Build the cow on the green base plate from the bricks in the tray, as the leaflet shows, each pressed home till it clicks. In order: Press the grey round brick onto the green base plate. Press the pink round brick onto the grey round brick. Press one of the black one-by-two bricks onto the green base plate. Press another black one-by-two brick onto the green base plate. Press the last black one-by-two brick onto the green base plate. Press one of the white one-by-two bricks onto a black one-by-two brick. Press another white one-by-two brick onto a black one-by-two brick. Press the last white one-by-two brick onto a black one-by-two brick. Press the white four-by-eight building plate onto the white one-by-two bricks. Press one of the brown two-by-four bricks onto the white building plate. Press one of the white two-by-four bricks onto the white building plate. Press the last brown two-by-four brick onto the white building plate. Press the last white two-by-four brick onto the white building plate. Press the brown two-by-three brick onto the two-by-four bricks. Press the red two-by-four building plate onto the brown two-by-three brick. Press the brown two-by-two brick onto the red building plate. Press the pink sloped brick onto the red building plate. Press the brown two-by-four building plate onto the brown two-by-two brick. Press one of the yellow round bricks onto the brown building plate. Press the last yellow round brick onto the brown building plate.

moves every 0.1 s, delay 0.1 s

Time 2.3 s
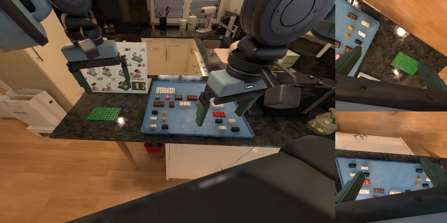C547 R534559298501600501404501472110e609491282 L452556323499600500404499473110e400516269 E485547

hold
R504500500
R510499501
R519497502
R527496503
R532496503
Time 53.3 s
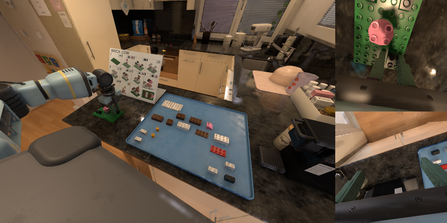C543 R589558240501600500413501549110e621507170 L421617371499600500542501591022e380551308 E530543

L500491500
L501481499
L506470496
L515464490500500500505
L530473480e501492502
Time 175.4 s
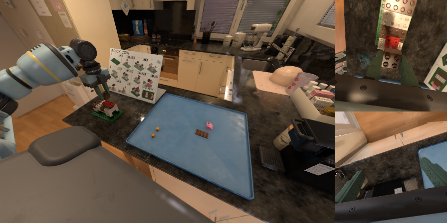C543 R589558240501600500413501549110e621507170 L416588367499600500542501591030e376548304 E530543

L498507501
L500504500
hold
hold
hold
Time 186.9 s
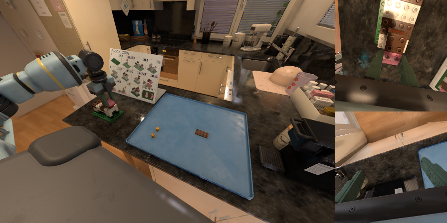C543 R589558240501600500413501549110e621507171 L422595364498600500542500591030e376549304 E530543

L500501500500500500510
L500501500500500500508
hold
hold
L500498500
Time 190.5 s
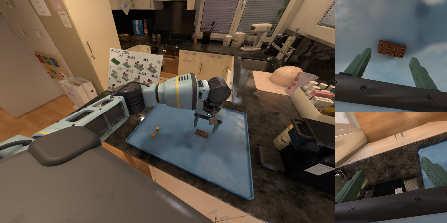C543 R589558240501600500413501549110e621507170 L542609334500600500410500544075e466562330 E530543

L499511501
L499517501
L500519500
L500517500
L500512500
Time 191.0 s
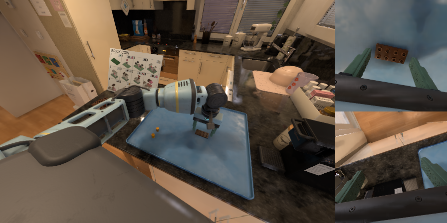C543 R589558240501600500413501549110e621507170 L541617334500600500410500544075e465566330 E530543

L500507500
L500503500500500500477
hold
hold
hold
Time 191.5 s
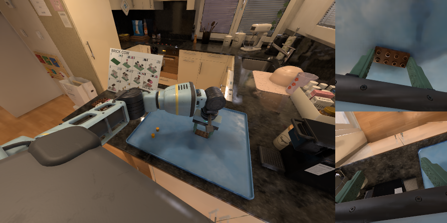C543 R589558240501600500413501549110e621507170 L541619334500600500410500544062e465567329 E530543

L500498500
L500490500
L498480500500501500500
L489470503500506501500e490482506
L476464507500511501500
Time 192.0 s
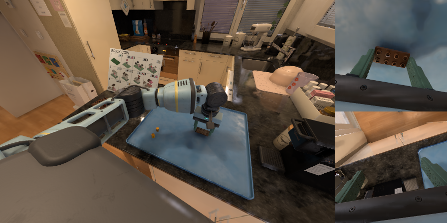C543 R589558240501600500413501549110e621507170 L539611335500600500412499547062e463563331 E530543

L459469512500516500500
L446480515499520500500
L440487517499521501500
L440488517500521501500
L440489516500522501500e442491498
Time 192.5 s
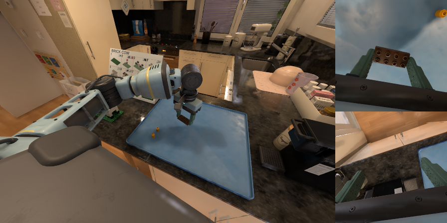C543 R589558240501600500413501549110e621507170 L511600342500600501434499575062e437558335 E530543

L440489516500522500500e443490494
L439488517500521500500e445491490
L439488518500521501500e448492486
L440488517500521501500e452492483
L440489517500521501500e454492480
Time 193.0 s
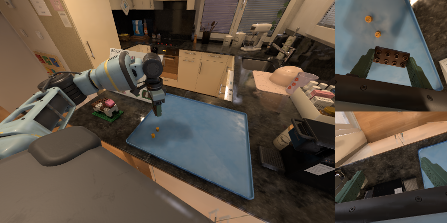C543 R589558240501600500413501549110e621507170 L478593351499600501469499595062e407553328 E530543

L440489517500522501500
L440488517500522500500
L440489516500521500500
L440489516500521501500
L440488517501522501500
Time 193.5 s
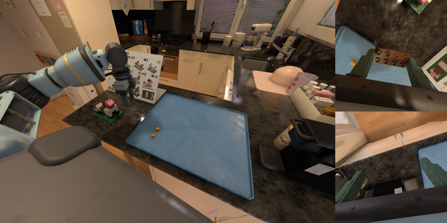C543 R589558240501600500413501549110e621507170 L445587359499600500509500600062e386549315 E530543

L440489517501522501500
L442491516500521501500
L447494515500518501500
L462504511500511500500
L479513506
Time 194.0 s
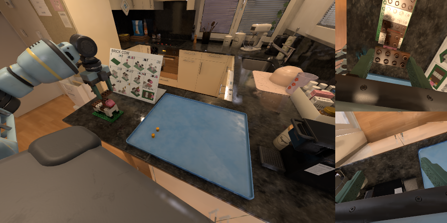C543 R589558240501600500413501549110e621507170 L416584367499600500541500591062e376547305 E530543

L491513503
L498508501
hold
L501502500
hold
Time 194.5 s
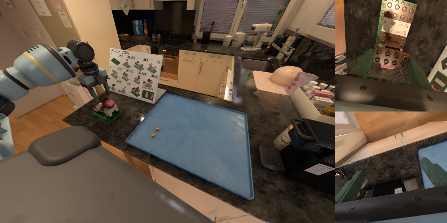C543 R589558240501600500413501549110e621507170 L414588368499600500542500591062e375548304 E530543

hold
hold
L501502500
L501504499
L501506499
L500506500
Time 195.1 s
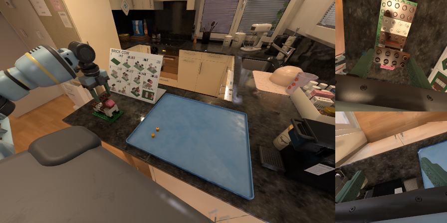C543 R589558240501600500413501549110e621507170 L415589367499600501542500591062e375548303 E530543

L500506500
L500507500
L500508500
L499512500499501500500
hold
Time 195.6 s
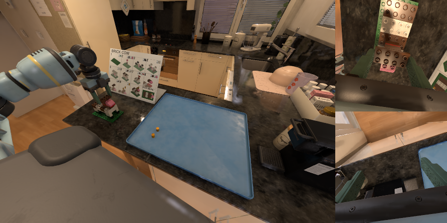C543 R589559240501600500413501549110e621507171 L415592368499600501542500591062e375548304 E530543

L499510500
L500510500499500500500
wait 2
L500506500
L500502500500500500500
L500501500
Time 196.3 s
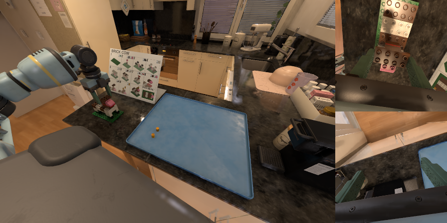C543 R589558240501600500413501549110e621507170 L415591367499600500542500591062e375548303 E530543

L500500500501500500510
L500500500501500500508
hold
hold
L500498500
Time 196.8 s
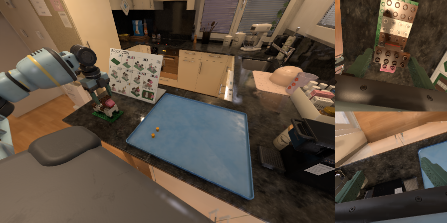C543 R589558240501600500413501549110e621507170 L415592367499600501542500591070e375548303 E530543

L501490500
L505483498
L521483491
L539487483499500500460
L551497479499500500460e512501514
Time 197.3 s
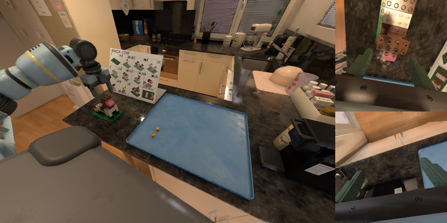C543 R589558240501600500413501549110e621507170 L424585364499600501542500591061e377548306 E530543

L556507477500500499467e514501515
L557513476e518503518
L556517476e521506520
L556519476499500500500e525508522
L556520476
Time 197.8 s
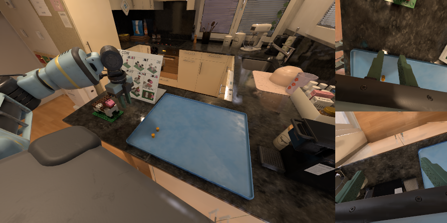C543 R589558240501600500413501549110e621507170 L454592351499600501542500591028e388550316 E530543

L555521476
L554521477
L549523479
L541525482e532511515
L527522488
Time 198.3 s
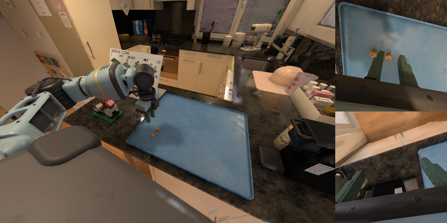C543 R589558240501600500413501549110e621507170 L482604340499600500542500591028e407557328 E530543

L513518495
L504511498
L501505499
L500501500
hold
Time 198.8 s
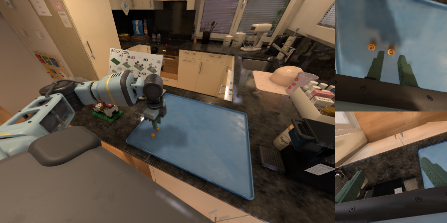C543 R589558240501600500413501549110e621507170 L485609338499600501542500591028e410559328 E530543

hold
hold
L500505500
L500510500
L500514500
L500516500
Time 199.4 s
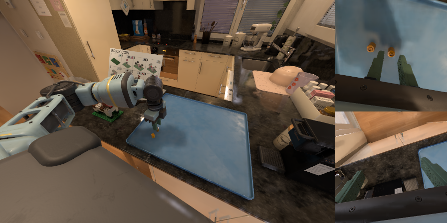C543 R589558240501600500413501549110e621507170 L485613338500600501542500591028e410561328 E530543

L500514500
L500510500
L500506500
L500503500500500500480
hold
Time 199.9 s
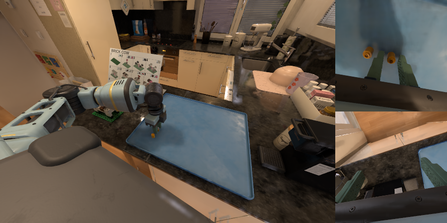C543 R589558240501600500413501549110e621507170 L485617338500600500542500591023e410563328 E530543

hold
hold
L500498500
L500490500
L498479501
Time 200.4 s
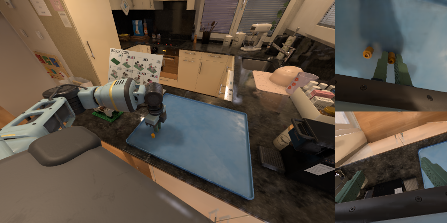C543 R589558240501600500413501549110e621507170 L485616338500600500542500591014e410562328 E530543

L490467505
L479459511
L465462518
L453469524
L447473527e466483481
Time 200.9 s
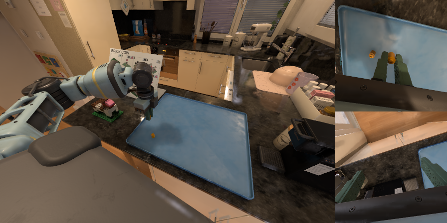C543 R589558240501600500413501549110e621507170 L470597346500600501542500591014e398554323 E530543

L447474528e468484480
L447475528
L447477527
L446479528500500501500
L446481529
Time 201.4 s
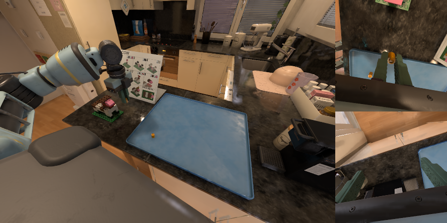C543 R589558240501600500413501549110e621507170 L441584360499600500542500591014e385548313 E530543

L447486528
L450492526
L463504519
L479513510
L492513505
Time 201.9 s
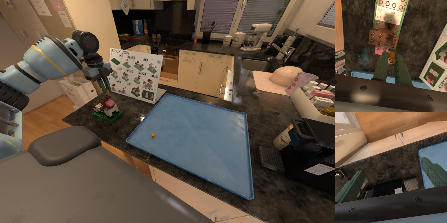C543 R589558240501600500413501549110e621507170 L419582371499600500542501591014e380548309 E530543

L498508502
L501504500
L501502500
hold
hold
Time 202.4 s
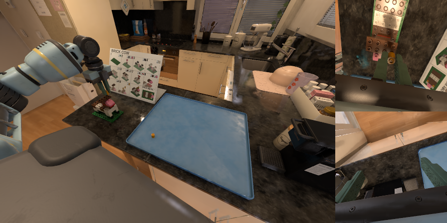C543 R589558240501600500413501549110e621507170 L418585372499600500542501591014e380548309 E530543

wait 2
L501502500
L501505500
L501506500
L500506500
L500505500
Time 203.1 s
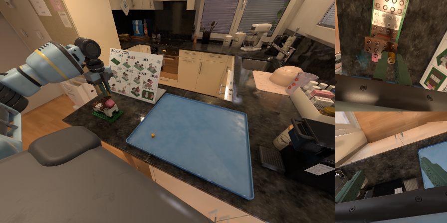C543 R589558240501600500413501549110e621507170 L419587372499600500542501591014e380548309 E530543

L500505500
hold
hold
hold
L500503500
L500505500
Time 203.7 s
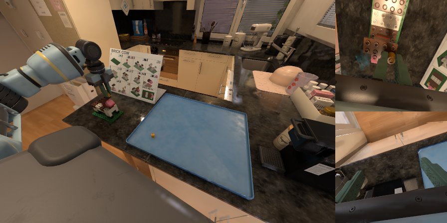C543 R589558240501600500413501549110e621507170 L419588372499600500542500591014e380549309 E530543

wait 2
L500502500
L500501500
hold
L500500500500500500510
L500500500500500500508
hold
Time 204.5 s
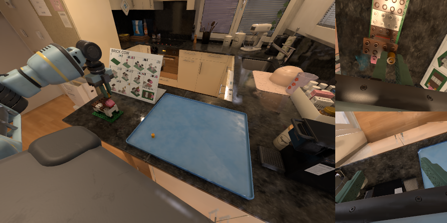C543 R589558240501600500413501549110e621507170 L419589372499600500542500591022e380549309 E530543

hold
L500498500
L500490500
L503481498
L516479488
L532482477500500500505
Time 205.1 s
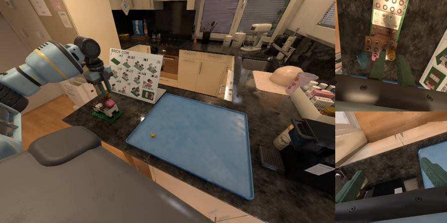C543 R589558240501600500413501549110e621507170 L420583371499600500542500591022e380548309 E530543

L543493469e504497504
L549507465e505498505
L551516464
L551521464
L549524464499500499500
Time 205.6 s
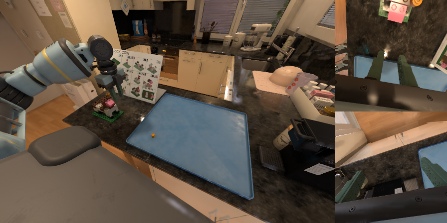C543 R589558240501600500413501549110e621507170 L445585354498600501542500591027e385549313 E530543

L549526464
L549526465
L548526466e529510520
L544527469
L537528473
